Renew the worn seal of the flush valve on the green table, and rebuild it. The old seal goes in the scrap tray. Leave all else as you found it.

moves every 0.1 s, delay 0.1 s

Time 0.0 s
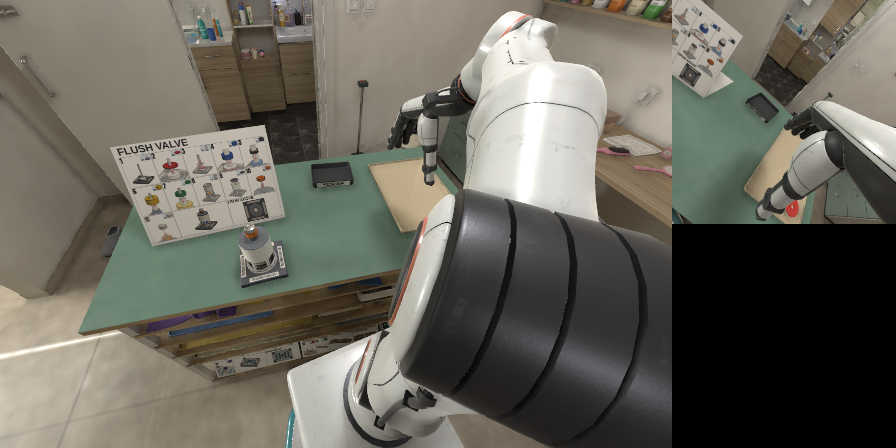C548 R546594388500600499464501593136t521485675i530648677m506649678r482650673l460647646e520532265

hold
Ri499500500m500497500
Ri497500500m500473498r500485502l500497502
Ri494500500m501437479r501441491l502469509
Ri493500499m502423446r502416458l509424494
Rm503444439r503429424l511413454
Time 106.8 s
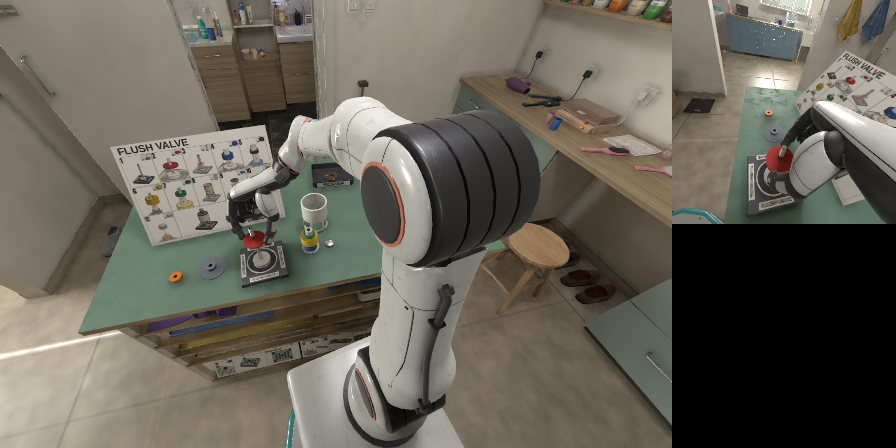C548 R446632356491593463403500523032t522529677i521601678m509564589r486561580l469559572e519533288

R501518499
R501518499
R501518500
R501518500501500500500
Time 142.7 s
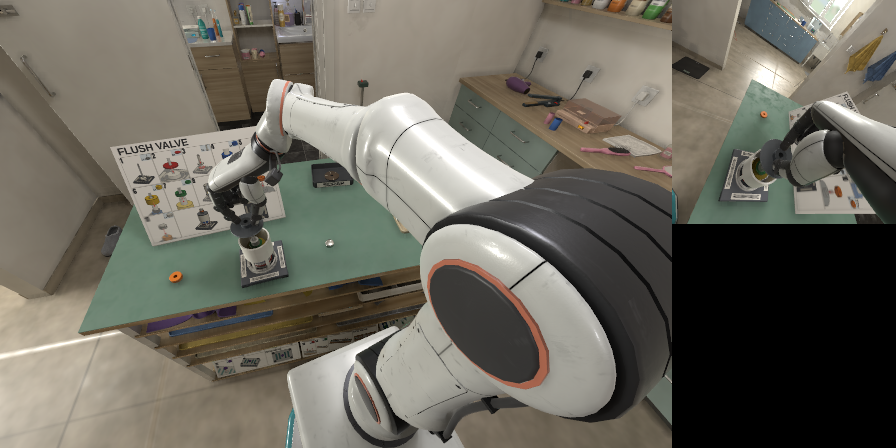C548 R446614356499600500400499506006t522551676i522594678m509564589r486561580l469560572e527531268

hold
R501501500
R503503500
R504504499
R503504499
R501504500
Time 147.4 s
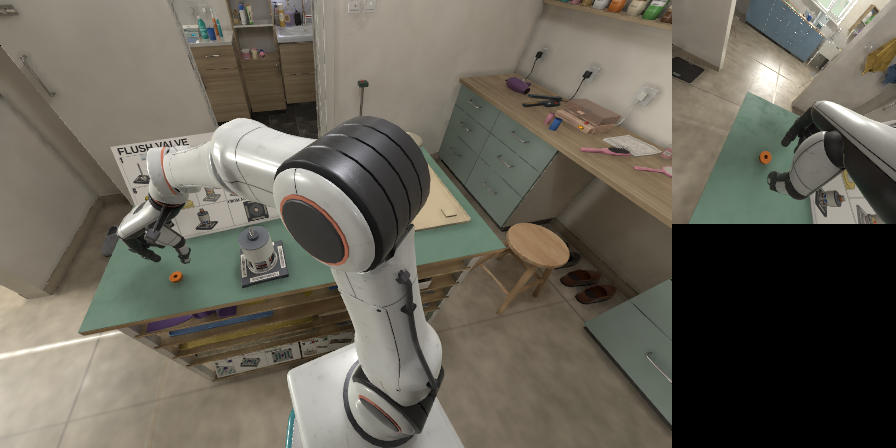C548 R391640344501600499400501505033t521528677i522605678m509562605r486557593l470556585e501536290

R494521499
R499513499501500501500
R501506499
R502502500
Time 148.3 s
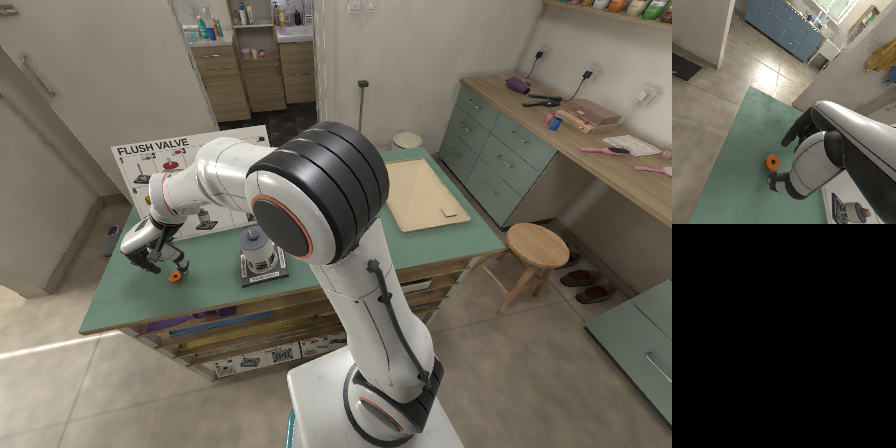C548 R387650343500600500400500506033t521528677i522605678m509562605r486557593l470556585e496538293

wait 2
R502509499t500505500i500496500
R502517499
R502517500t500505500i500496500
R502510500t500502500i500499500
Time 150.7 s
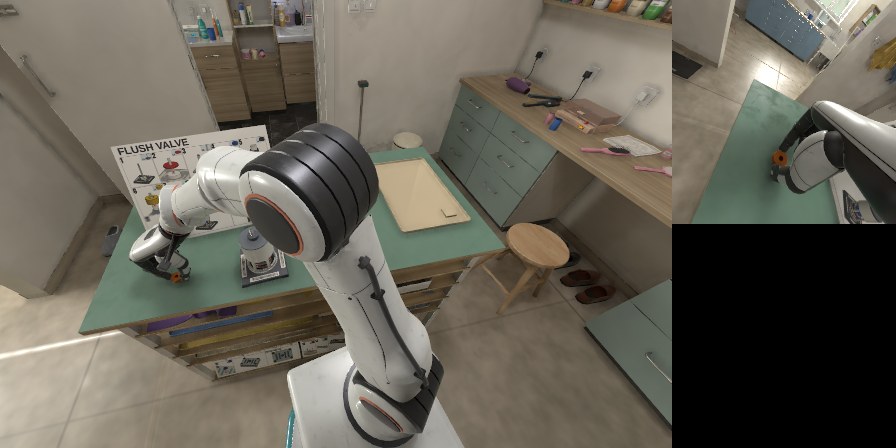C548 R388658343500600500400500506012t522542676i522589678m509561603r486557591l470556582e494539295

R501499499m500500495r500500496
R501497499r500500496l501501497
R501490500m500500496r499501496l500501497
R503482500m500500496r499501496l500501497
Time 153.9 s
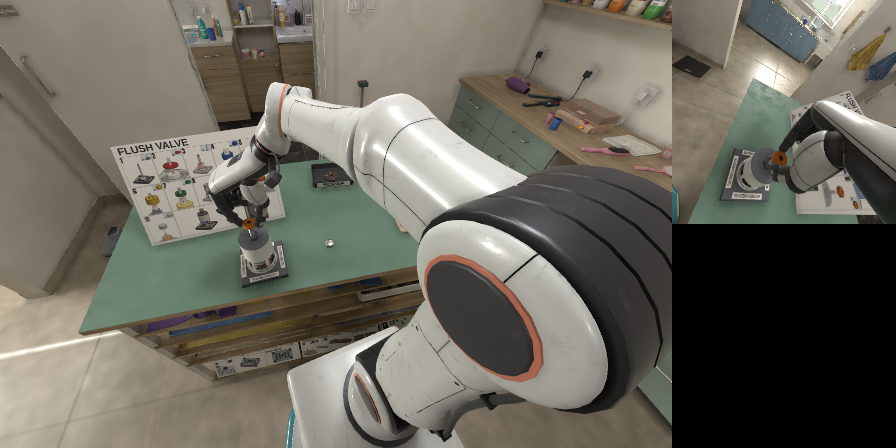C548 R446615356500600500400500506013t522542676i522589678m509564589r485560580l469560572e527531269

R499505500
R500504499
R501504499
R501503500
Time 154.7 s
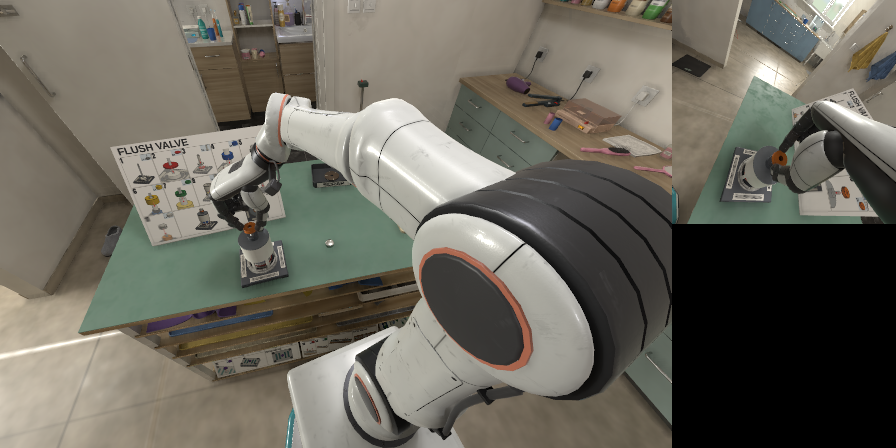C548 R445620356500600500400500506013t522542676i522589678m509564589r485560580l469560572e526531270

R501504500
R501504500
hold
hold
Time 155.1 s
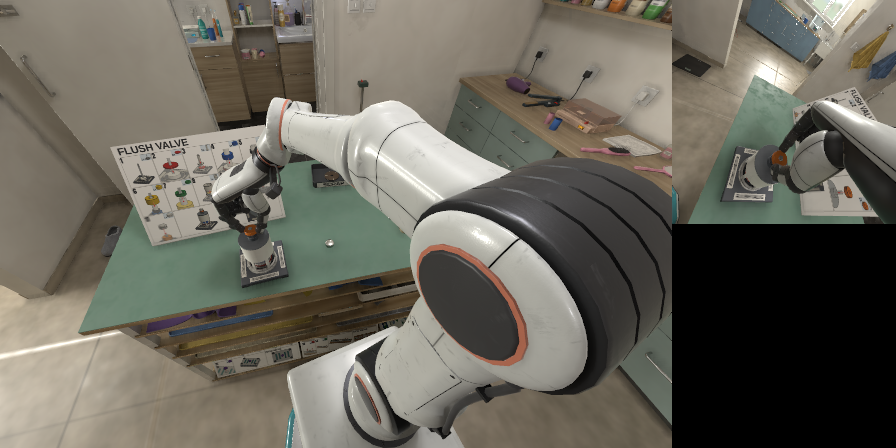C548 R445622355500600500400500506013t522542676i522589678m509564589r485560580l469560572e526531271

hold
R499499500t500509498i501492498
R496499500t500502500i500499500
R492501501t500499500i500501500
R489503499i500503500
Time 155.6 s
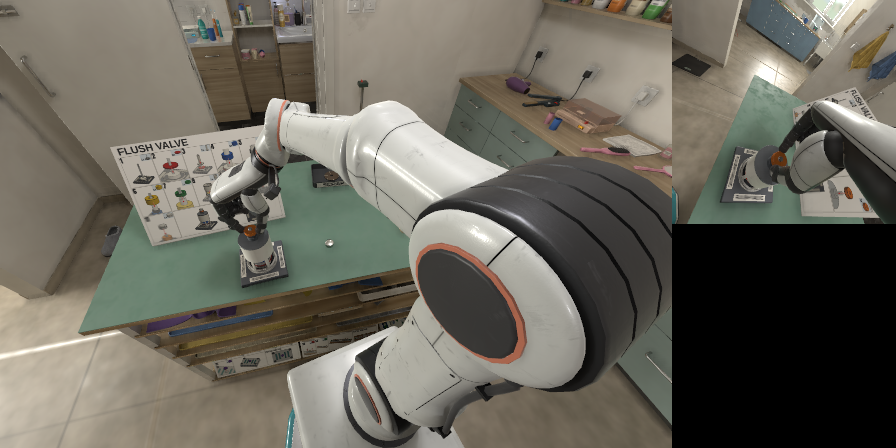C548 R444622356500600500400500506016t522538677i522588678m509564589r485560580l469560572e526531271

R486503492t500502499i500504500
R483502485t500505499i499504500
R478501486t501505498i499509500m500498504r500499502l501498503
R475501495t501503498i500513500m500499506r500499505l500498504
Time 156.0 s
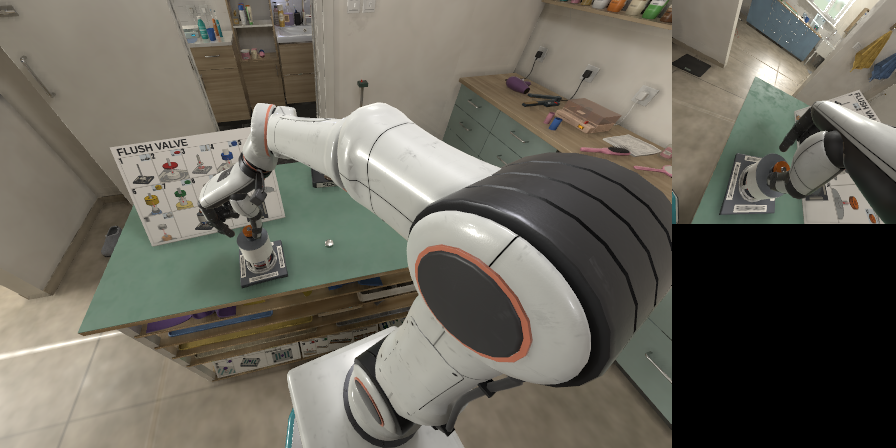C548 R438623352501600500400501506031t523526678i522592678m509564589r485560580l469560573e525531272

R477499510t497502498m500499511r501496507l501497508
R484499521i500506500m500499510r500498508l500499504
R500500525t493498499m500500508r500500506
R514501523t493495500m500500505r500501505l501500502
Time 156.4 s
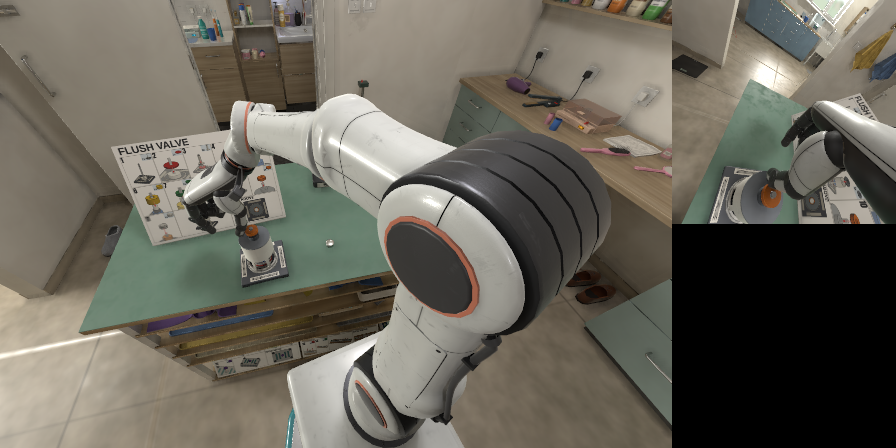C548 R430622356501600500400501506029t525533675i522605678m509562601r486557588l469557579e522531277

R524501513t494491501r500500503l501500502
R526501500t497488502m500500502r500500503l501500502
R522500487t501490502r500500502l500500502
R513499480l500500502
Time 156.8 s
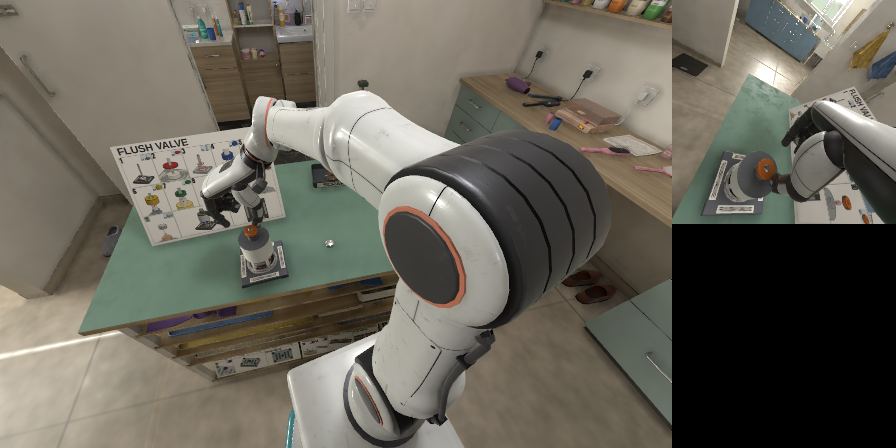C548 R439623360500600500400500506036t517526676i521605678m509562605r486557593l469557581e522531278

R502500478t503498501
R491500480t503501500l501499501
R482500487t504504500l501499501
R478499496t503506500
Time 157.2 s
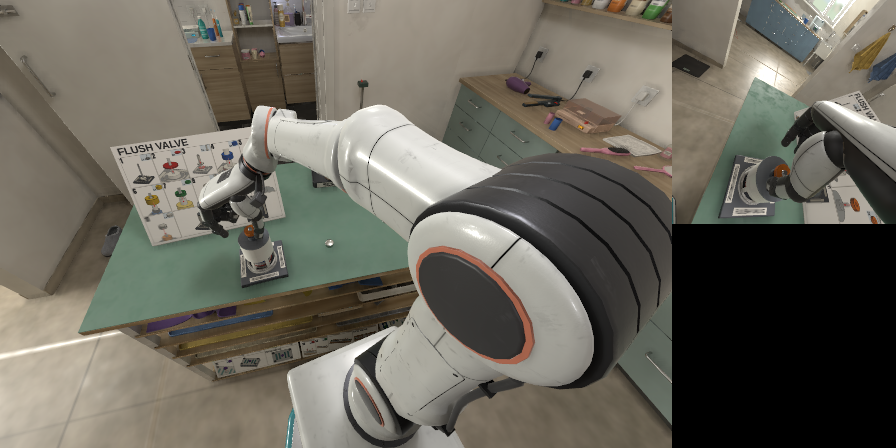C548 R438623352500600500400500506043t520519677i521605678m509562605r486557594l470556583e526531271

R479499510t501509499l500499501
R485499521t498510499
R499500526t493509499
R514500525t489502500
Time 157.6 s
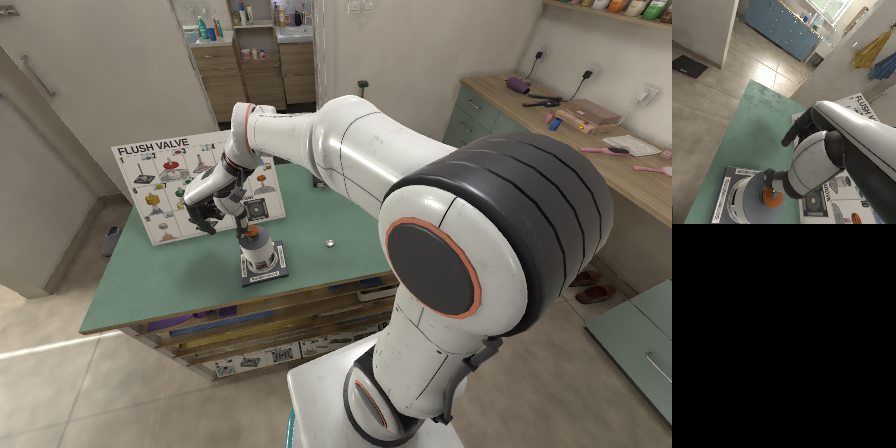C548 R430623356501600500400501506030t529532676i521605678m509562605r486557594l469555584e522531277

R524501514t491495501
R527502501t494489501
R522502488t499487501
R514500480t502489501
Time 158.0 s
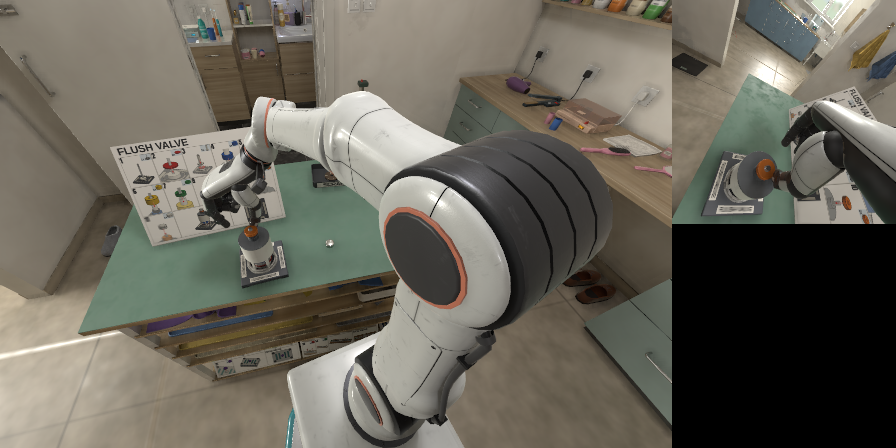C548 R439623360500600500400500506030t515531676i521605678m509562605r486557594l469555584e522531278

R502499478t505494501
R491499480t506498501
R482500487t506502500
R478500496t505506500
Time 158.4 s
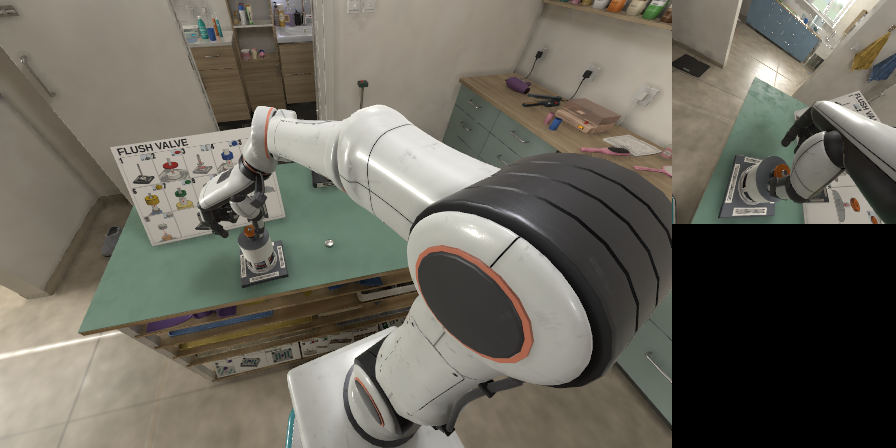C548 R438623352500600500400500506044t519518677i521605678m509562605r486557594l469555584e526531271

R479500510t502509500
R484499519t498511500
R492499516t493510499
R499500509t489504499
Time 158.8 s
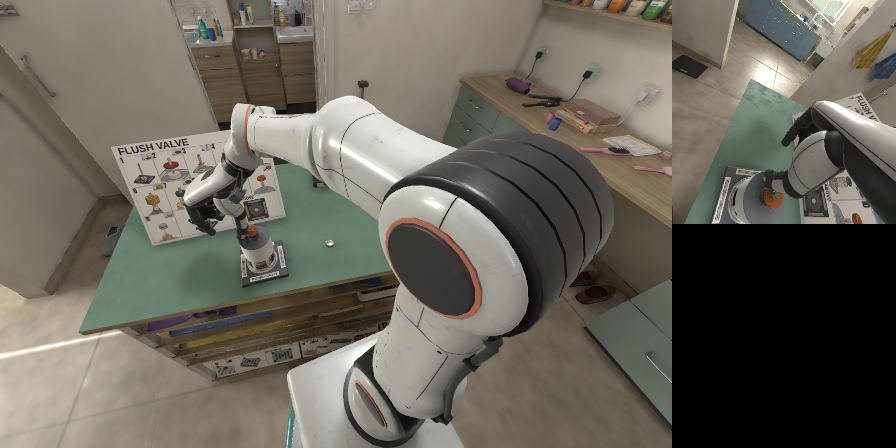C548 R430623355501600500400501506032t528530677i521605678m509562605r486557594l469555584e522531277

Rt493499499
Rt495497500
R503500501t497495500
R509499509t498494501
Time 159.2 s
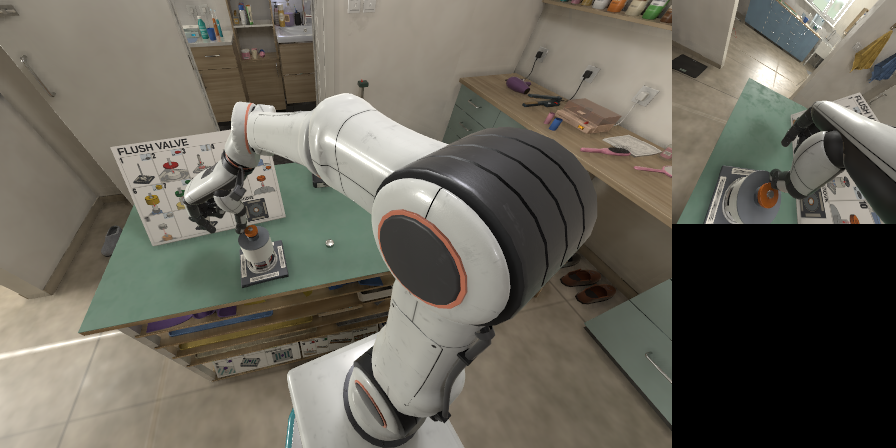C548 R430623357500600500400500506029t519533676i521605678m509562605r486557594l469555584e521531279

R516499516t499492501
R523500512t499489501
R526501500t501488501
R522500488t503491501
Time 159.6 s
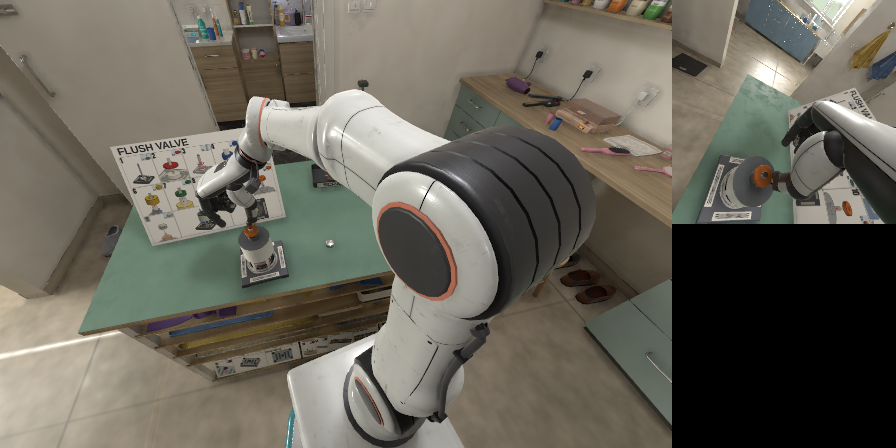C548 R436623361500600500400500505033t516529676i521605678m509562605r486557594l469555584e521531279

R514500481t505494501
R502500478t505498501
R492499480t504501500
R483499488t501506500
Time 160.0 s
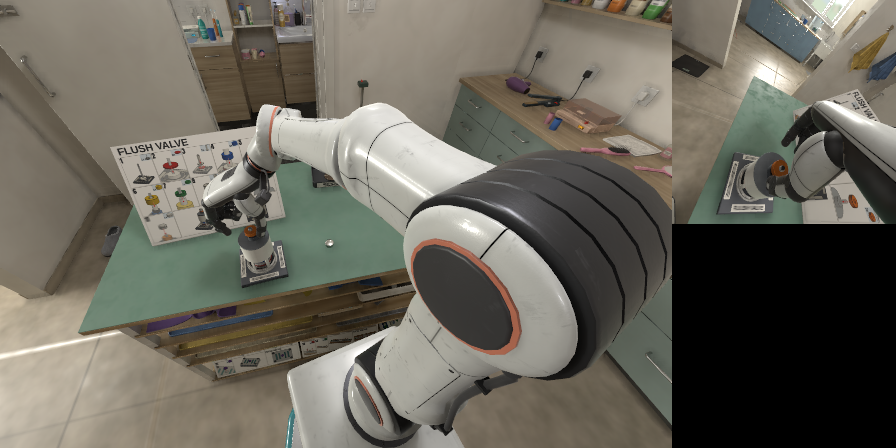C548 R440623353500600500400500506041t521520677i521605678m509562605r486557594l469555584e525531272

R478500497t500507499
R479500510t498509499
R485499521t496510499
R500499526t492507499
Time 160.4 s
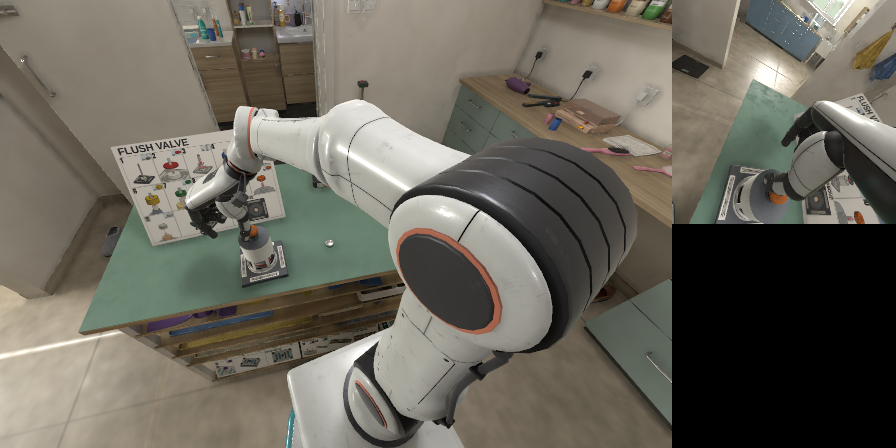C548 R431623354501600500400501506034t529528676i521605678m509562605r486557594l469555584e523531275

R514500524t491500500
R524501513t493495501
R527501500t496491501
R522501488t501490502
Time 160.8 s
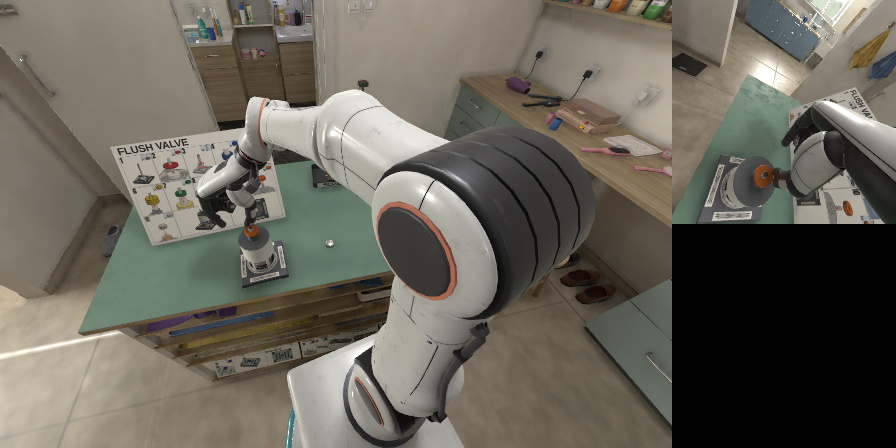C548 R436623361500600500400500506027t516535675i521605678m509562605r486557594l469555584e521531279

R514500481t503491501
R503500477t506494501
R492500478t508498501
R482500486t507503500
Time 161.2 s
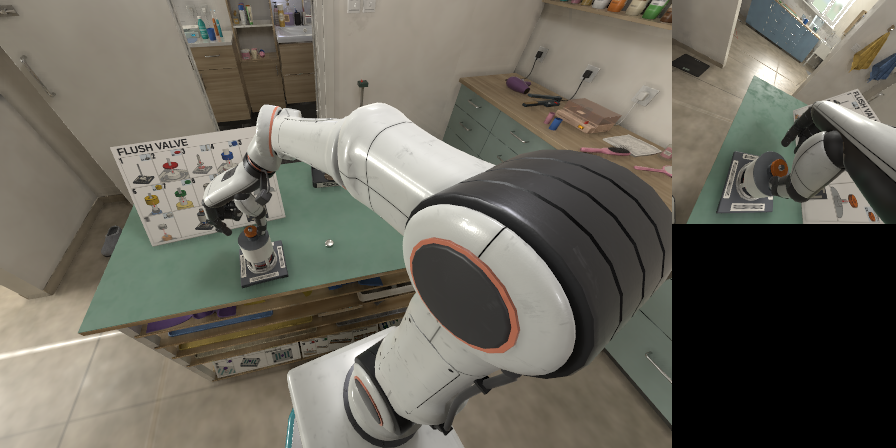C548 R440624353500600500400500505041t517521677i521605678m509562605r486557594l469555584e525531272

R477499496t505506500
R479499510t502508499
R486499521t499509499
R500500526t494508499
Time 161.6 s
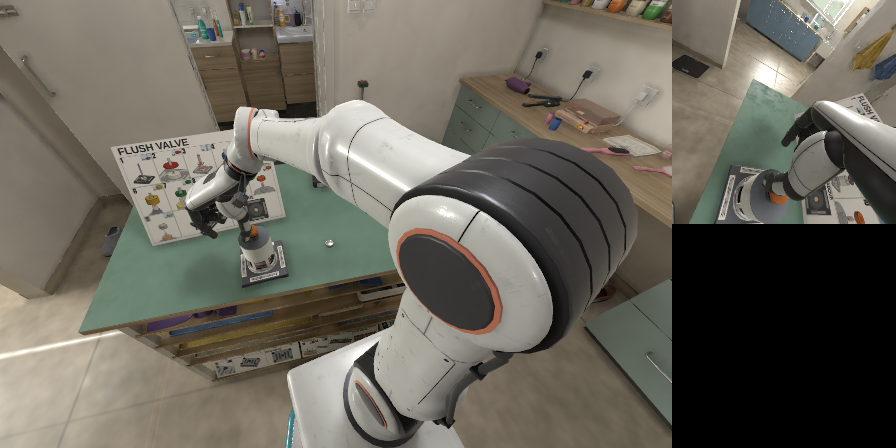C548 R431624353501600500400501506036t530525677i521605678m509562605r486557594l469555584e523531275

R514500525t490502500
R524501514t489495501
R527502501t492489501
R523502488t498486502
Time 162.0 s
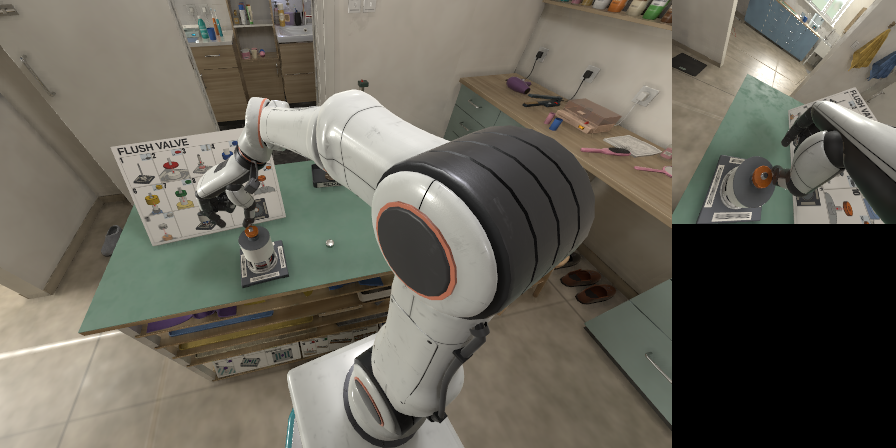C548 R436623361500600500400500506023t517538675i521605678m509562605r486557594l469555584e521531279

R515501480t502487501
R503500477t506491501
R492499479t507497501
R483499487t506502501
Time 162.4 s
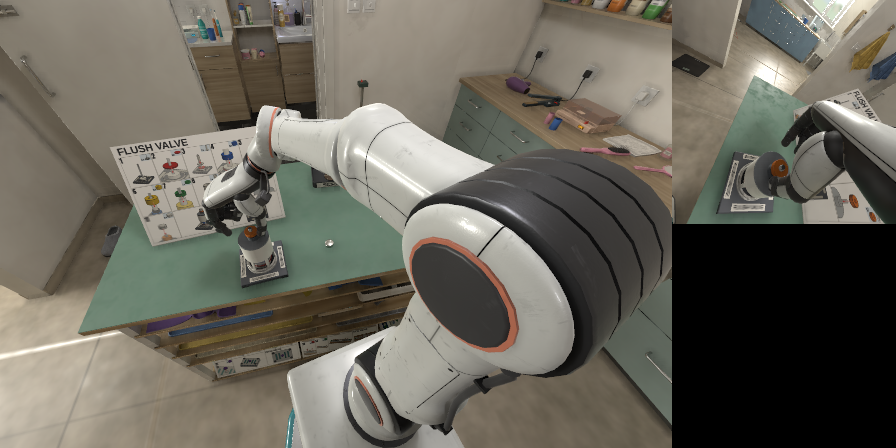C548 R440624353500600500400500505042t518520677i521605678m509562605r486557594l469555584e525531272

R479499495t504506500
R486500499t502509500
R495499501t498510499
Rt497508499
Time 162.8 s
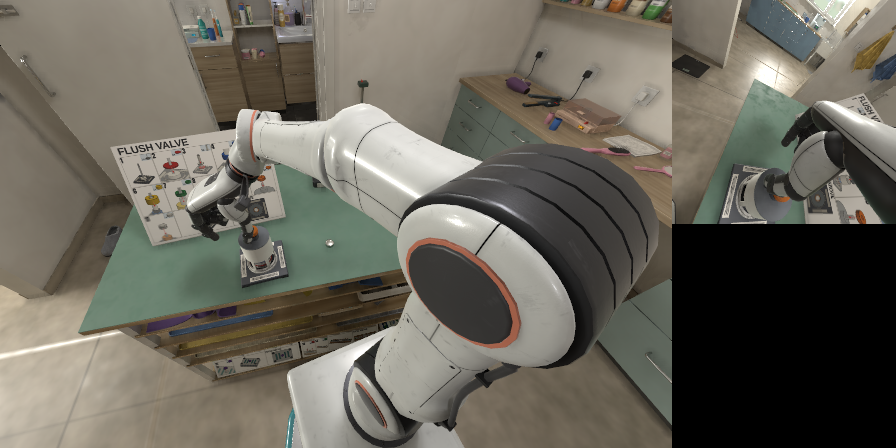C548 R433624351501600500400501506038t525524677i521605678m509562605r486557594l469555584e525531273

Rt496505499
R501500502t496503499
R495500511t495501500
R492500521
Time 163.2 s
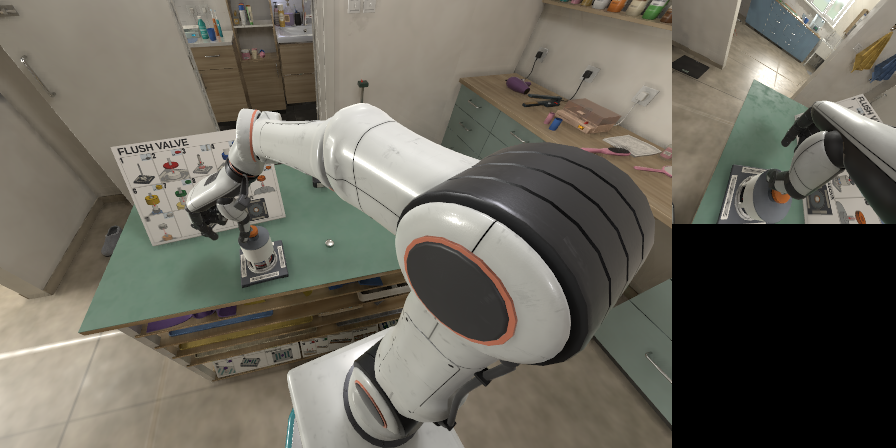C548 R432624352500600500400500506031t525531676i521605678m509562605r486557594l469555584e524531274

R501500526t493498500
R514501523t492494500
R523501512t495491501
R526501499t498489501
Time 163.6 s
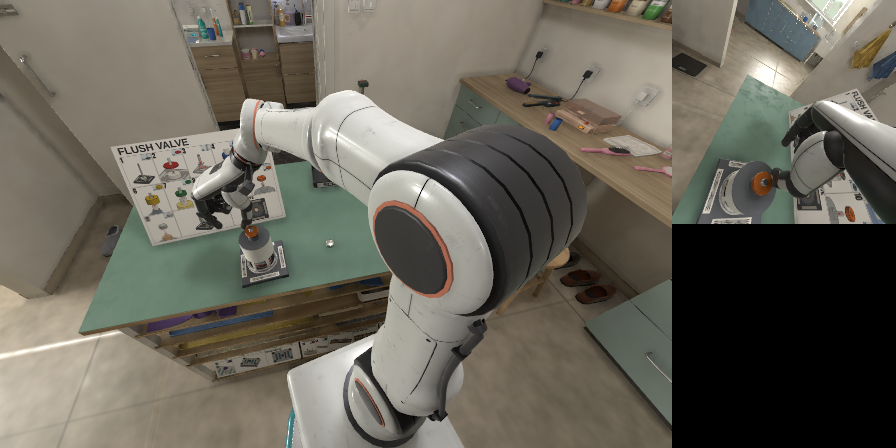C548 R434624361500600500400500506028t517533676i521605678m509562605r486557594l469555584e520531280

R521500488t501493501
R513499481t504495500
R502499478t505498500
R491499480t505501500
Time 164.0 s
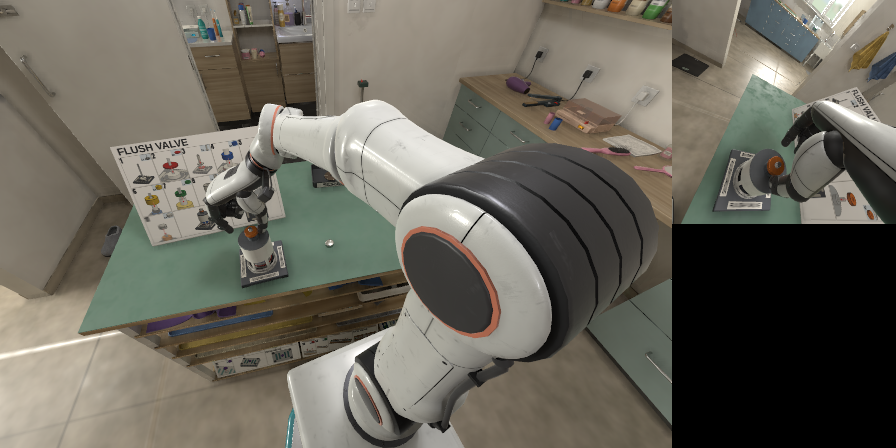C548 R441624356499600500400499506039t517523676i521605678m509562605r486557594l469555584e524531274

R482499487t504503500
R477499496t502506500
R479500510t500508500
R485499521t498510500
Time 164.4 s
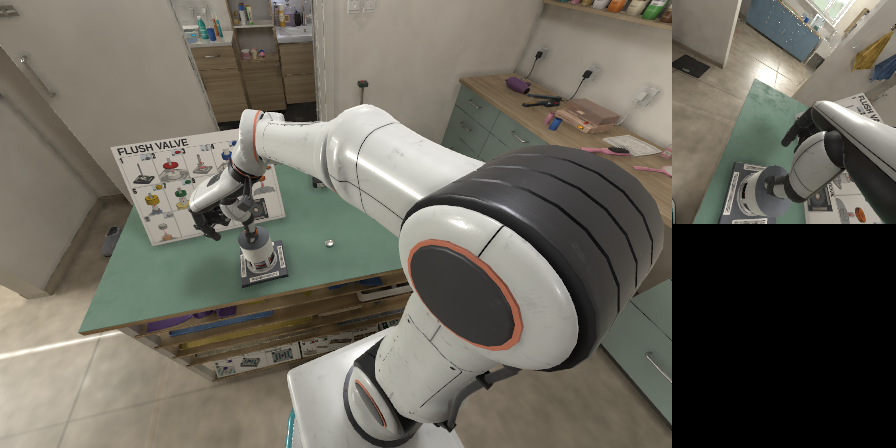C548 R433624351501600500400501506041t526521677i521605678m509562605r486557594l469555584e525531273

R499499527t493508499
R514500525t490502499
R524501514t490495500
R527501501t494490501
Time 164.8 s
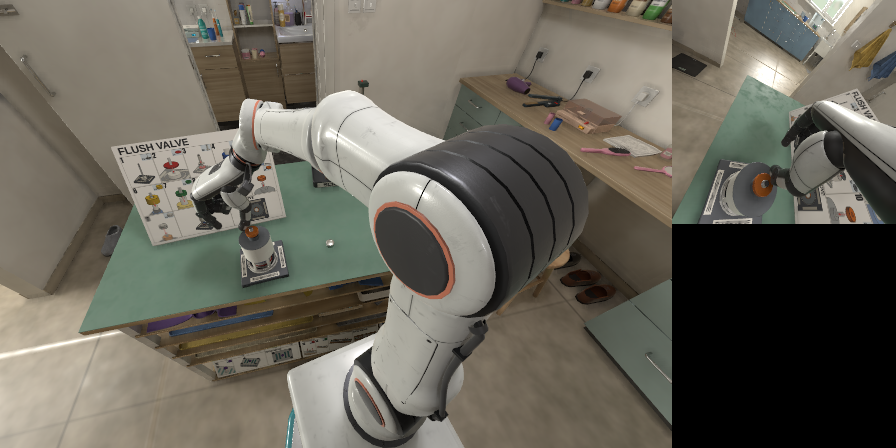C548 R434624361500600500400500506023t521539675i521605678m509562605r486557594l469555584e521531280

R522501488t498487502
R514500481t502488502
R503500477t506492502
R492500479t508498501
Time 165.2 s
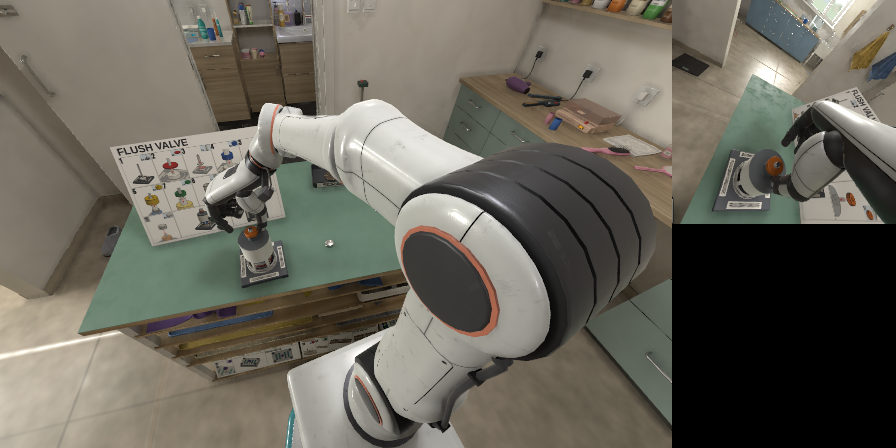C548 R441624356500600500400500505038t515524677i521605678m509562605r486557594l469555584e524531274

R482500487t507502500
R477499497t505506500
R479499510t502509499
R485499521t498511499
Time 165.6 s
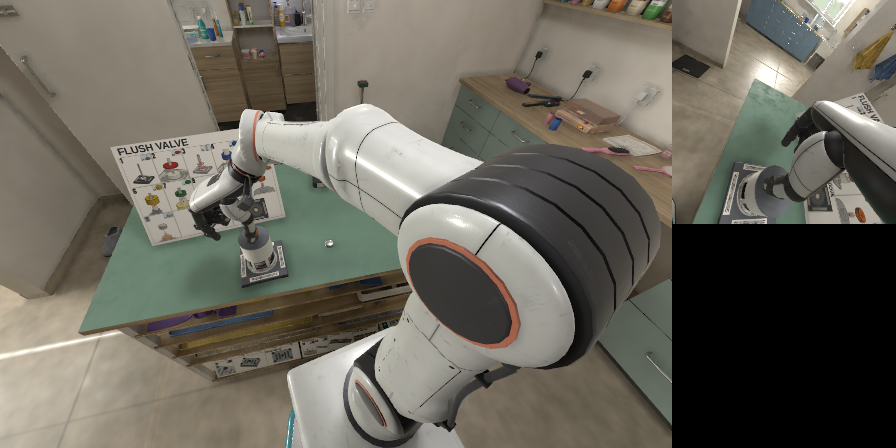C548 R433624352501600500400501506043t527519678i521605678m509562605r486557594l469555584e524531273

R498499529t493509499
R512500531t489503499
R528501522t491496500
R536500508t496495500
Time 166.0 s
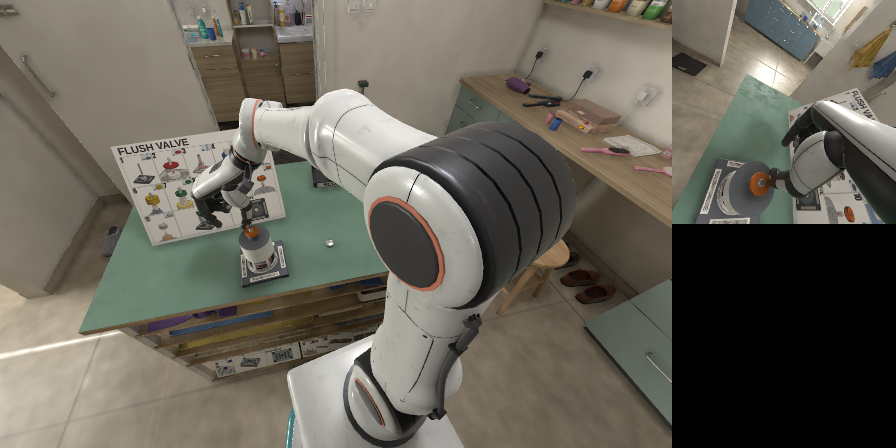C548 R434624362501600500400501506030t521532676i521605678m509562605r486557594l469555584e520531281

R533497487t500497501
R524498471t502498501
R513499477
hold
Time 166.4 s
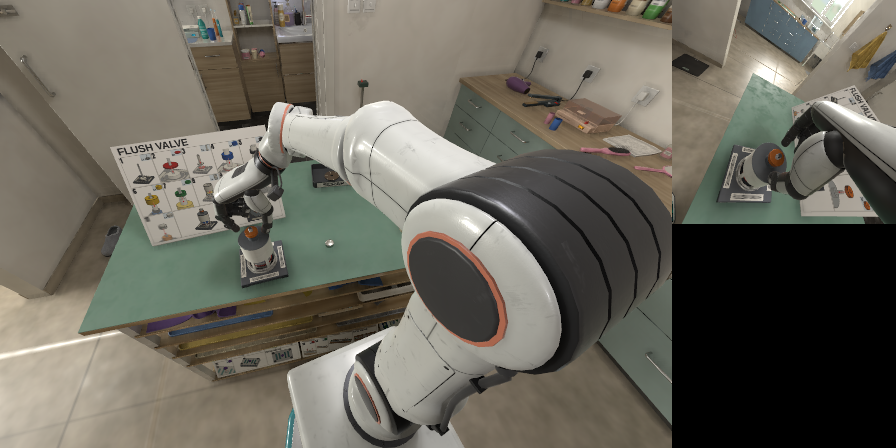C548 R445624356499600500400499506034t521528677i521605678m509562605r486557594l469555584e525531273

hold
hold
hold
hold
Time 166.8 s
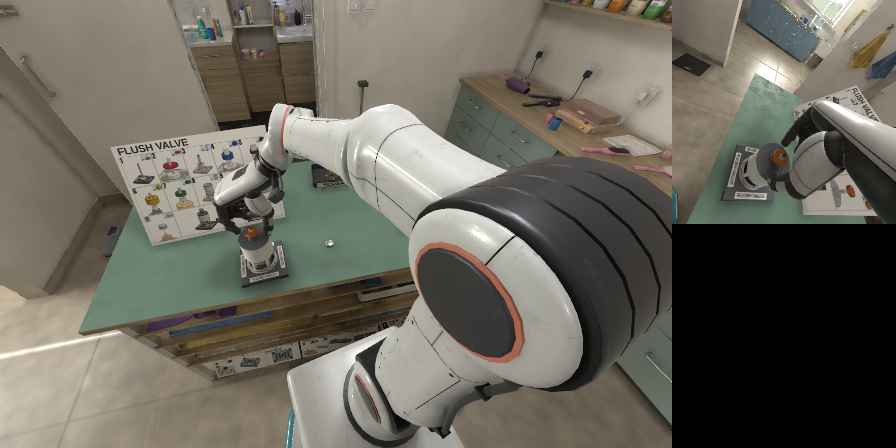C548 R446624356500600500400500506034t521528677i521605678m509562605r486557594l469555584e526531271

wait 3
Rt500506500i500495500
R501500500
Rt500506500
R501500499t500505500i500495500
Rt500504500
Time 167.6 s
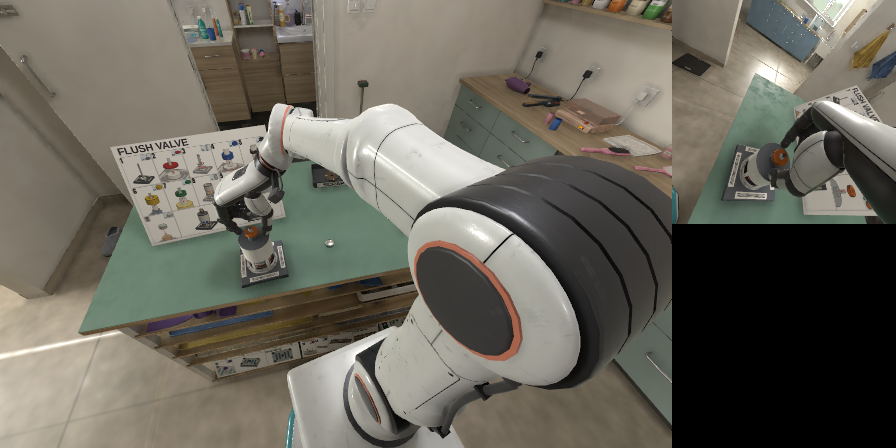C548 R446624356500600500400500506026t521534677i522601678m509562605r486557594l469555584e526531271

Rt500504500i500495500
Rt500505500i500495500
Rt500505500i500495500
Rt500505500i500495500
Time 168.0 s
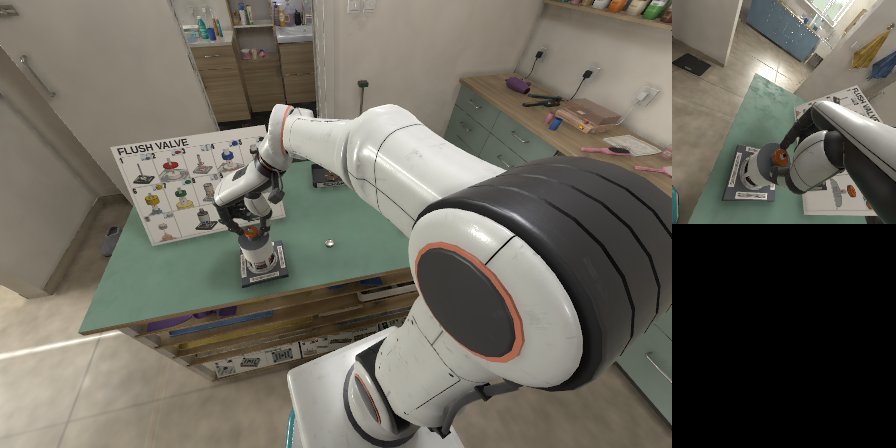C548 R446624355500600500400500506018t521539677i522596678m509562605r486557594l469555584e526531271

Rt500505500i500495500
Rt500500499i500495500
Rt500504499i500496499
Rt501512497i501489497m500500497r500500497l501501497
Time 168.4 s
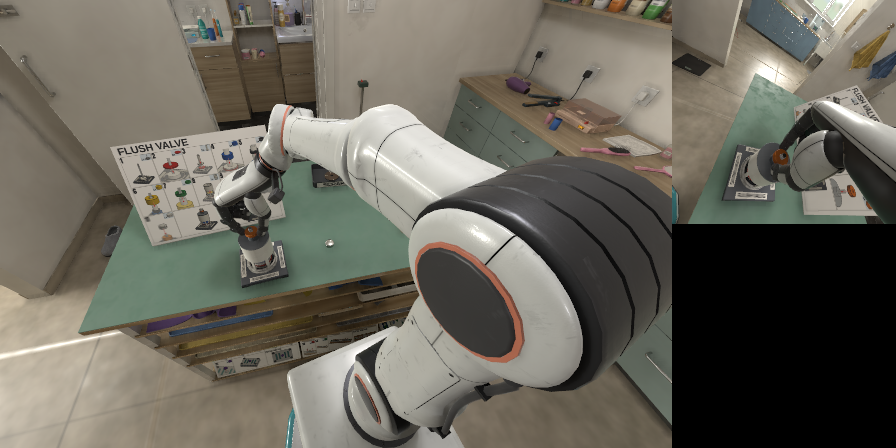C548 R446624355500600500400500506013t521542677i522592679m509562605r486557594l469555584e526531271

R501500500t501520494i502482494m500500495r500500496l501501496
R501500500500502500500t502521494i503481494r500500496
R501499500500509500500t502521494i503480494m500500495r500500496l501501496
R501499500500517500500m500500496r500500496
